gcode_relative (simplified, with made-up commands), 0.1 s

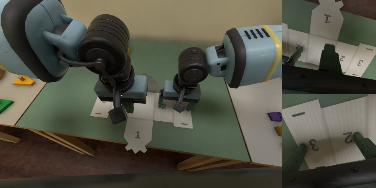R 454 -143 14, 0 0 -100, 17 98 0, 101. L 393 24 116, 0 -11 -99, 17 98 -10, 0. Base. Head -2 55. Camera 217 -2 441, 57 -2 -82, -4 -100 0

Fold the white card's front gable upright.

T1 G91 G1 X0.0 Y0.0 Z0.0 A0.0 B0.0 C0.0 S101.0
T2 G91 G1 X-18.8 Y0.6 Z-9.6 A0.6 B0.3 C0.0 S0.5
